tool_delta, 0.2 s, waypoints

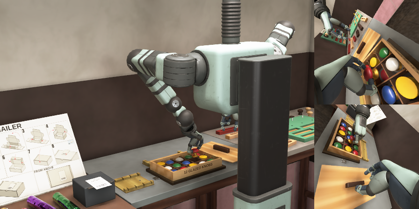R 315 540 1826, 0 100 0, -100 0 6, 23, tips 13 14 105, 13 64 105, 6 37 62, -8 34 56. L 144 603 1697, -16 98 13, -65 0 -76, 19, tips 13 -18 91, 14 -60 91, 5 -38 53, -8 -36 47. Base. Camera 1451, -1 22 97, 100 3 0

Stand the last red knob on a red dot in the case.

R500500500t500500500m500500500r500500500 L500500500500500500485t499495498i501508497m500500501r500500500 B500500500
